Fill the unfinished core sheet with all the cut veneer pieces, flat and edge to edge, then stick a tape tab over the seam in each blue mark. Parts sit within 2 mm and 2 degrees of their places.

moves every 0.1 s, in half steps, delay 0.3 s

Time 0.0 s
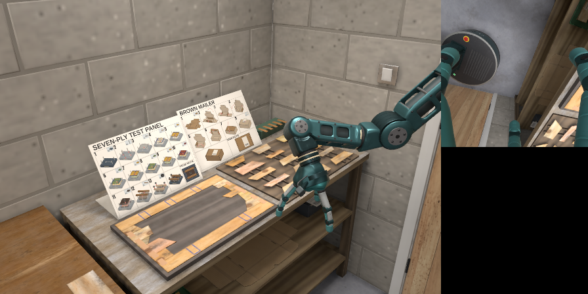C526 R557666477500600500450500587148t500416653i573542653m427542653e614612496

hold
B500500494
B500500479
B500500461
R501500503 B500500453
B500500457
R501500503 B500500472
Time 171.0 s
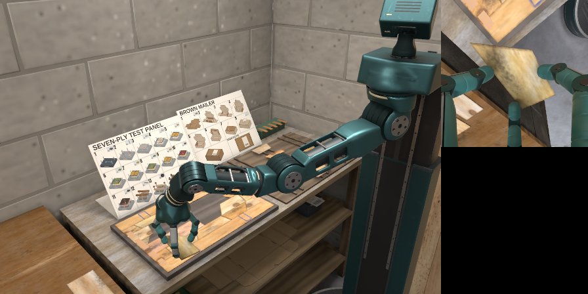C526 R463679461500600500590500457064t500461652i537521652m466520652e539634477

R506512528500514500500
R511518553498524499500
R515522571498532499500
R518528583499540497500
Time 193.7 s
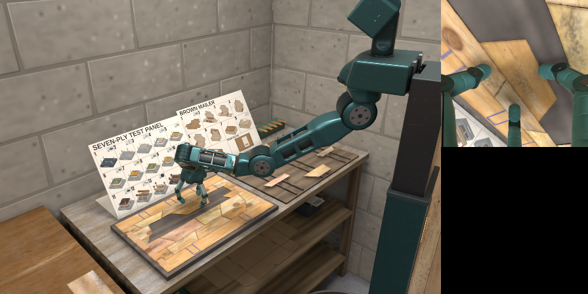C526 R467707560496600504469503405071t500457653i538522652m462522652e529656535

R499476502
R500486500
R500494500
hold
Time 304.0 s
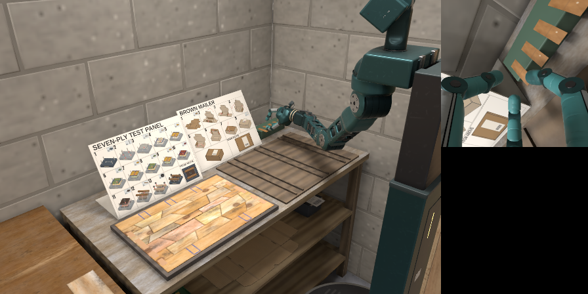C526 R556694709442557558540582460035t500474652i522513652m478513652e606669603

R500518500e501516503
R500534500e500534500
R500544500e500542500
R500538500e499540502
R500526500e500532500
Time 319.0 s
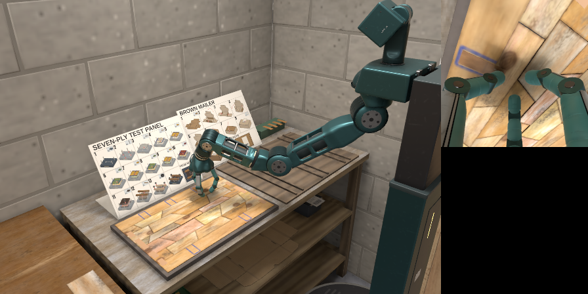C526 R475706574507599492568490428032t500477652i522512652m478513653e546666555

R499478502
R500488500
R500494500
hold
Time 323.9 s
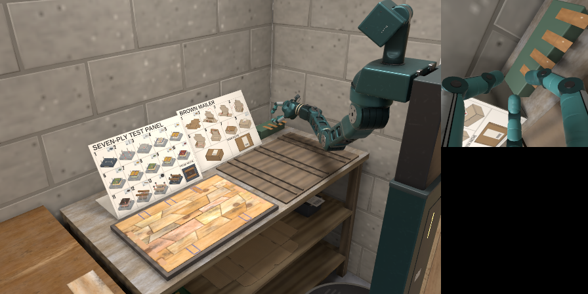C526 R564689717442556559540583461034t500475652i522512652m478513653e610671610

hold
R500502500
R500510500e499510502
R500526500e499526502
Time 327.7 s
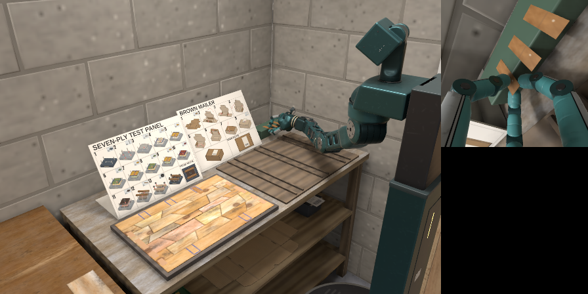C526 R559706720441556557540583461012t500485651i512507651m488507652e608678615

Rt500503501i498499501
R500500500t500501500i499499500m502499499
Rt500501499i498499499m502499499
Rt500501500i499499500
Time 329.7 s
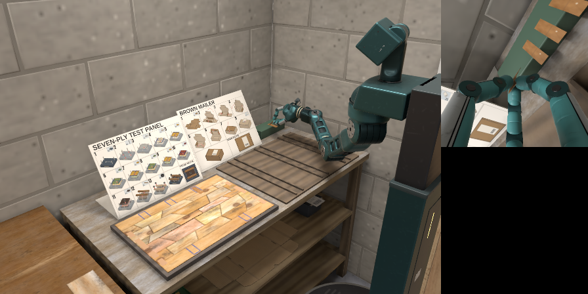C526 R564692715441556557540583461004t500489652i509505651m492505652e611685610

R500486504504502502500
R500470509510506503500
R501450516517512506500
R503434524522518509500
R507418526527522509500
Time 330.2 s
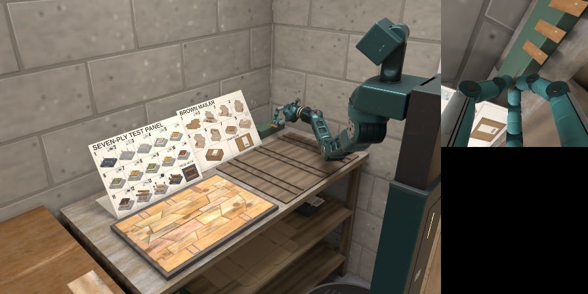C526 R565690716441555559539584462004t500489652i509505651m492505652e611685610

R511410526528526512500
R517410520527528514500
R521412515526530515500
R527414509523532516500
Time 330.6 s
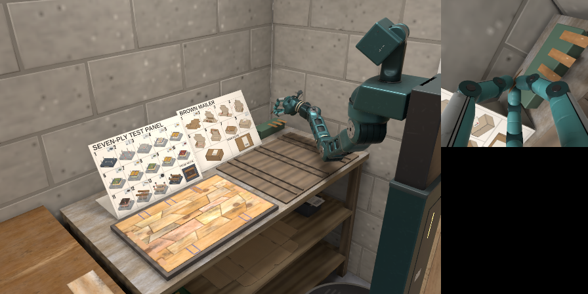C526 R566677720446542573531590470004t500489652i509505651m492505652e609685610

R530420502519532516500
R531428496516532517500
R534436491513530518500
R536444487511530517500
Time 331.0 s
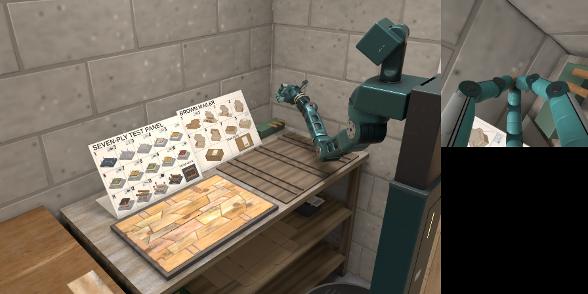C526 R572655725463520591513598484004t500489652i509505651m492505652e605685609

R538448483511530519500
R538456479508528520500
R534466477507524517500
R528480481502520514500
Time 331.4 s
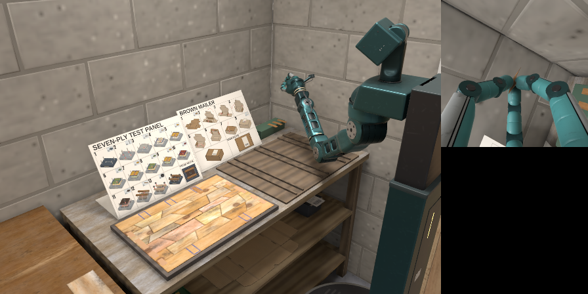C526 R580641723482508598497600492004t500489652i509505651m492505652e601686608

R521492486499516511500
R511498492499510506500
hold
R500500500
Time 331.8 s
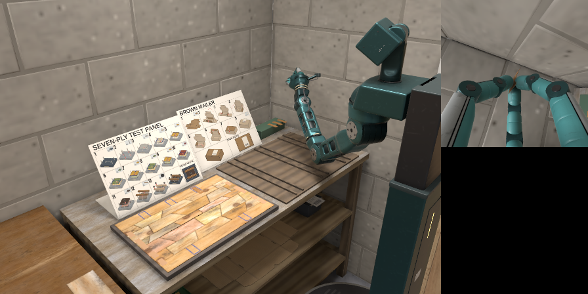C526 R587635719498503600484599496004t500489652i509505651m492505652e599686607

hold
hold
R498500499
B500500503
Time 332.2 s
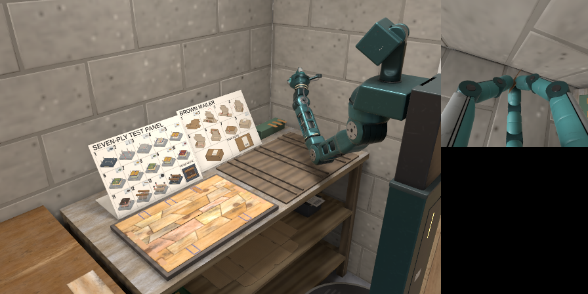C526 R588635719501504600482598497004t500489652i509505651m492505652e599686607

B500500509
B500500517
B500500524
R497498501 B500500531
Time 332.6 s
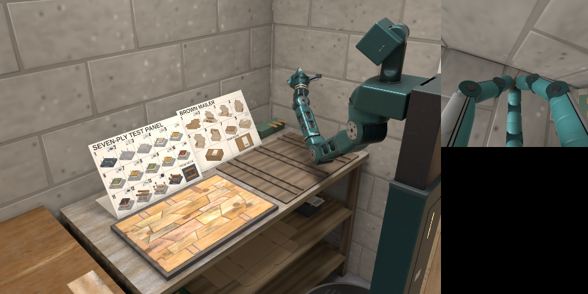C526 R587635718501504600482598497004t500489652i509505651m492505652e598686606

B500500538
R498500499 B500500544
B500500549
R496500498 B500500555
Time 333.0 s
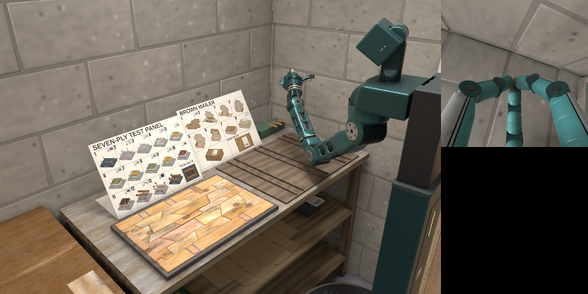C526 R572635715493504600482598495004t500489652i509505651m492505652e591686603

B500500560
R498500499500498500500 B500500565
B500500570
B500500573
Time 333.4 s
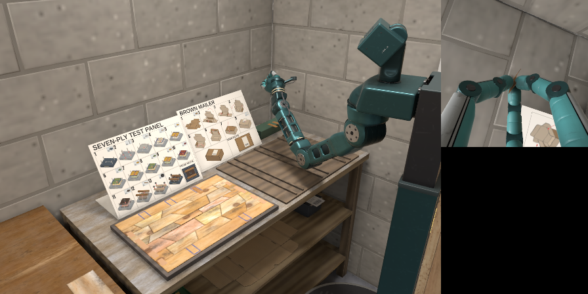C526 R548635705480504598483598493004t500489652i509505651m492505652e583686598

R499498497 B500500576
B500500579
B500500582
B500500584
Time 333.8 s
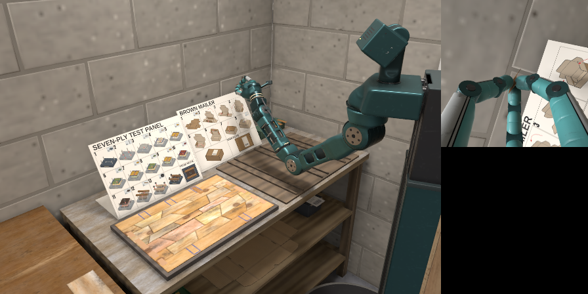C526 R509635681457504590485598489004t500489652i509505651m492505652e566686583

B500500585
B500500585
B500500586
B500500585
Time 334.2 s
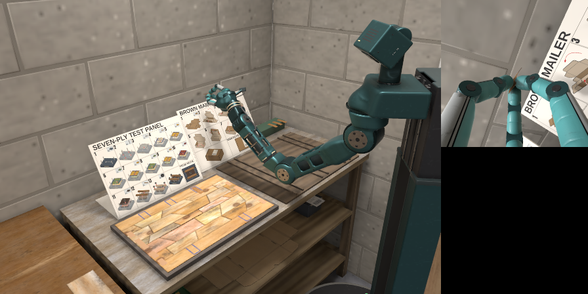C526 R479635651438504579488598486004t500489652i509505651m492505652e557686571

B500500583
B500500581
B500500579
B500500576
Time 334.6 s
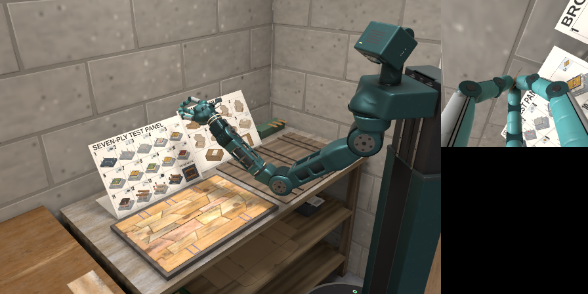C526 R453635609420504560492598484004t500489652i509505651m492505652e549686551

B500500573
B500500569
B500500564
R501500503 B500500559
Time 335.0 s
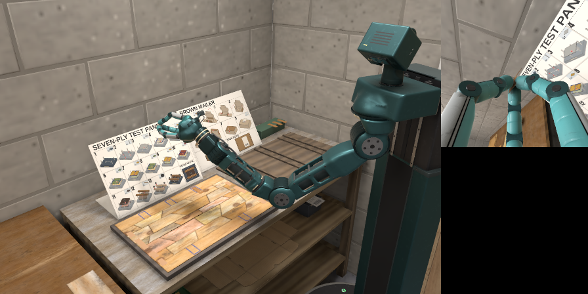C526 R438635559407504537497598482004t500489652i509505651m492505652e546686526

B500500554
B500500548
B500500542
R499500502 B500500536
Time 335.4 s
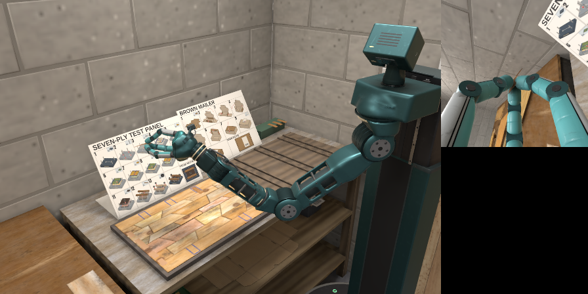C526 R436635523402504519500598482004t500489652i509505651m492505652e548686511

B500500529
B500500522
B500500516
R500500504 B500500509
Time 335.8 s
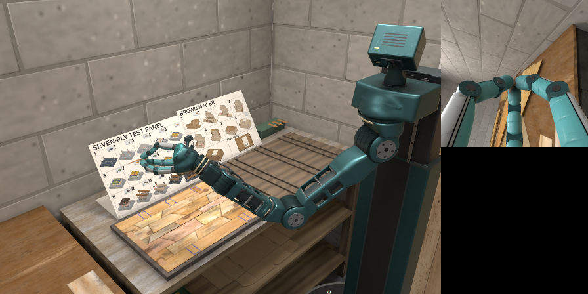C526 R438635500400504507502598482004t500489652i509505651m492505652e551686502

hold
hold
hold
R500506504496506495500
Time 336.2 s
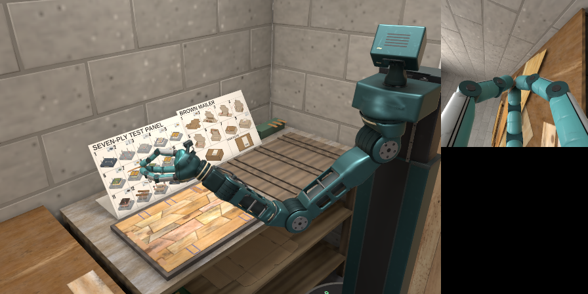C526 R440635492400504503503598482004t500489652i509505651m492505652e552686500

R501518512491514491500
R502540514486522484500
R505564516483528476500
R512580515482532469500
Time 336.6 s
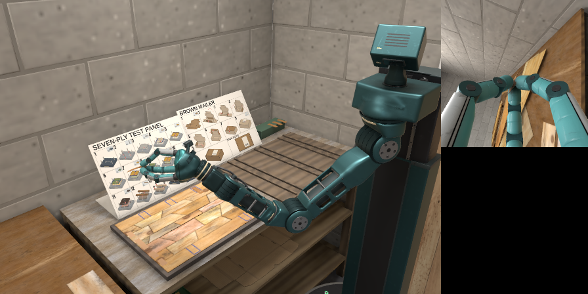C526 R440636493400506506505598480004t500489652i509505651m492505652e552686499

R519590512484532465500
R527594505486530461500
R533594501488526462500
R539592498491524461500
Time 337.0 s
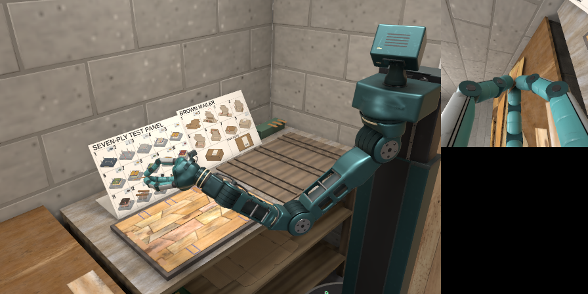C526 R442651497407526524517592466004t500489652i509505651m492505652e553686494

R545590496493524461500
R552586491493522461500
R555582490495520461500
R555578490496516464500
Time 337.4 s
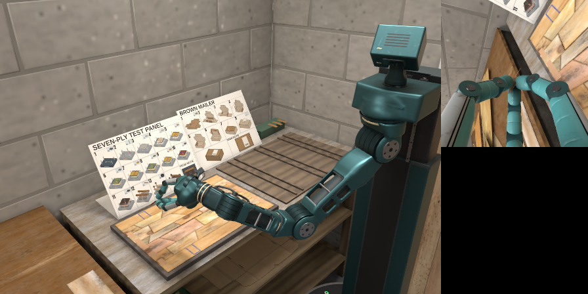C526 R450673498424553538534582454004t500489652i509505651m492505652e555686490

R549570492497514467500
R537554494499510475500
R523534498501506485500
R511518501
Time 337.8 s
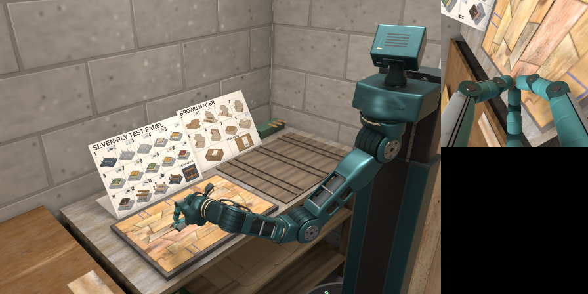C526 R461689497444570544546571447004t500489652i509505651m492505652e556687488

hold
R500500500501500498500
hold
hold
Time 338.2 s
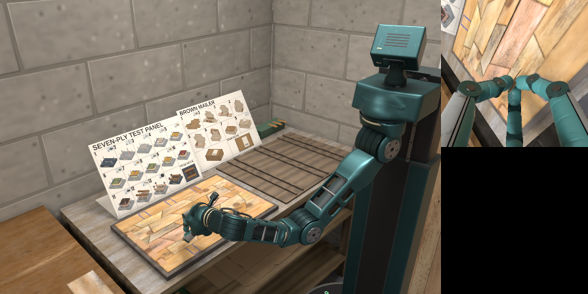C526 R467698496455576547552565444004t500489652i509505651m492505652e557687487

R499504502
R499510502
R500516500498500499500
R502518496
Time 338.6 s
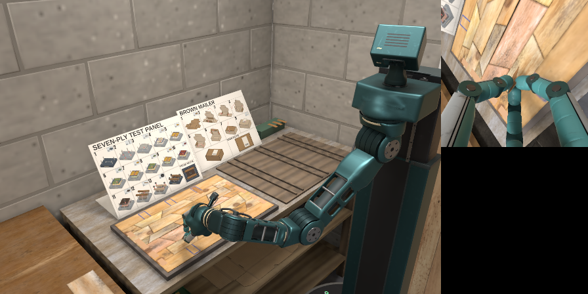C526 R467698496456576547552565444004t500489652i509505651m492505652e557687487

R506518492496500498500
R511516488496500495500
R511512488492500494500
R511512488491500491500
